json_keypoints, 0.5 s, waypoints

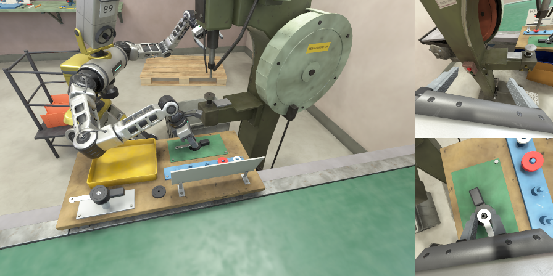R 524 -323 831, 43 12 -90, 28 -96 0, 28. L 563 257 1062, 68 -56 -48, -73 -54 -42, 110. Base. Camera 597 -983 1426, -2 76 -65, 100 6 4
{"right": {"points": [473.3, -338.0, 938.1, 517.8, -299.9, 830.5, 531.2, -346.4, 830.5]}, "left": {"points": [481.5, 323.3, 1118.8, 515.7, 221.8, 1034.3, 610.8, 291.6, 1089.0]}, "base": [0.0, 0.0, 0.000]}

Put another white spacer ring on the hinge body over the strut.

{"right": {"points": [473.7, -338.3, 940.9, 515.9, -292.6, 833.3, 533.7, -354.4, 833.3]}, "base": [-0.1, 0.0, 0.000]}
